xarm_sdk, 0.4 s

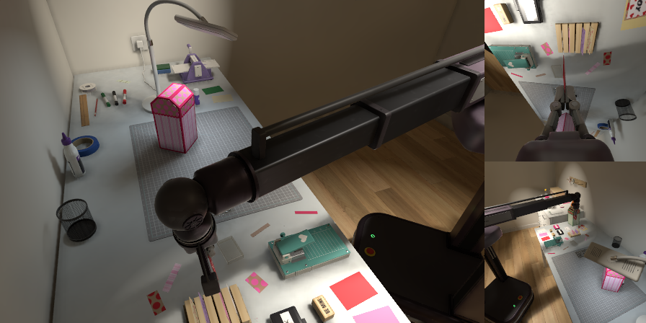R 581 797 259, 2 -28 -96, 70 69 -19, 0. Camera 369 1099 777, 32 -70 -63, -91 -42 0
arm.set_servo_cartesian([580.7, 796.7, 258.7, -169.0, 12.1, 137.1])
arm.set_gripper_position(0)

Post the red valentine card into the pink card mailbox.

arm.set_servo_cartesian([580.5, 796.6, 304.3, -169.3, 11.8, 137.1])
